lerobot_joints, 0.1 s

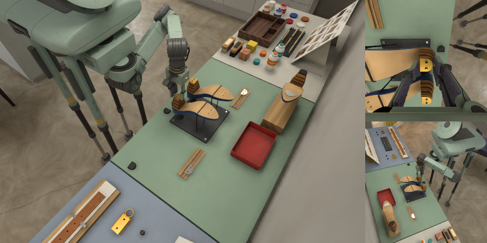R joints -100 104 52 141 51 101 41, 440 96 976, 0 0 -100, -100 1 0, 35. Torso joints 606. Base. Camera 856 -452 1732, -34 47 -82, 82 58 0
{"j1.pos": -99.8, "j2.pos": 103.7, "j3.pos": 52.0, "j4.pos": 140.9, "j5.pos": 51.2, "j6.pos": 101.4, "j7.pos": 41.0, "grip.pos": 29, "t1.pos": 605.7, "forward.pos": 0.0, "left.pos": 0.0, "turn_left.pos": 0.0}

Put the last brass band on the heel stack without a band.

{"j1.pos": -99.8, "j2.pos": 103.7, "j3.pos": 52.1, "j4.pos": 141.0, "j5.pos": 51.3, "j6.pos": 101.3, "j7.pos": 41.0, "grip.pos": 37, "t1.pos": 605.6, "forward.pos": -0.1, "left.pos": 0.0, "turn_left.pos": 0.0}
